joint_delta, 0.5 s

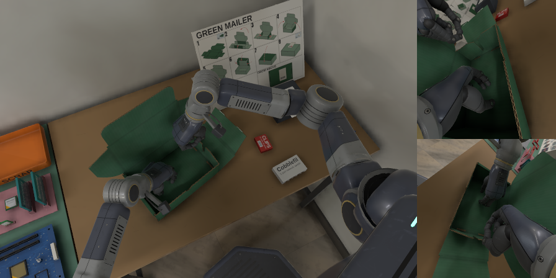R joints 29 77 -75 77 84 -85 -33, 519 -105 116, -7 -30 -95, 21 93 -31, 0, tips 16 40 103, 20 48 106, 6 45 64, -10 43 57, -22 42 52. L joints 35 67 -92 83 84 -52 -28, 504 37 18, 0 0 -100, -34 94 0, 33, tips 14 -21 125, 24 -70 125, 6 -69 125, -10 -40 66, -21 -39 60. Torso joints 536. Base. Camera 186 112 883, 37 -30 -88, -63 -77 -1

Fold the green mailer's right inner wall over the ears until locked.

R499498499495499501496500t501495500i501504500m500502495r500502497l500501497 L506492493496494502491499t500499500i500501500r500500501l500500500 B500500500
